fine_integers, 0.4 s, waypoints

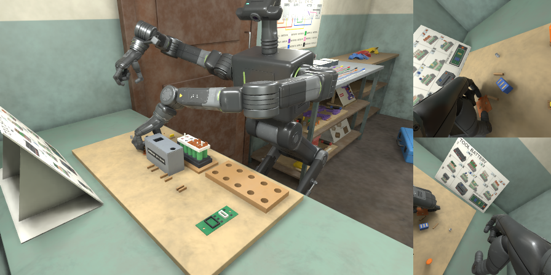R 485 -356 211, 0 0 -100, 100 -2 0, 28, tips 16 17 107, 16 77 108, 6 44 74, -10 40 66, -22 40 59. L 553 -139 20, 9 11 -99, -73 68 1, 20, tips 17 -22 107, 17 -70 108, 6 -43 68, -10 -40 60, -21 -39 54. Base. Camera 952 608 468, -61 -67 -43, -74 68 -1
48542,-35611,21080,22475,21944,6,2831,1613,1687,10693,1641,7662,10786,612,4374,7410,-988,4042,6587,-2152,3951,5939,55301,-13883,2047,-12027,27677,1008,1992,1651,-2172,10683,1684,-6988,10786,638,-4342,6781,-960,-3976,6002,-2108,-3939,5447,0,0,0

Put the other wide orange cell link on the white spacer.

48554,-35610,21076,22477,21947,8,2872,1555,1723,10694,1638,7667,10781,614,4375,7373,-995,4053,6538,-2132,3953,5943,55324,-13937,5384,-12026,27675,998,511,1742,-2872,10478,1803,-6146,10461,638,-4343,6431,-958,-4076,5753,-2097,-4009,5270,-9,-2,-1
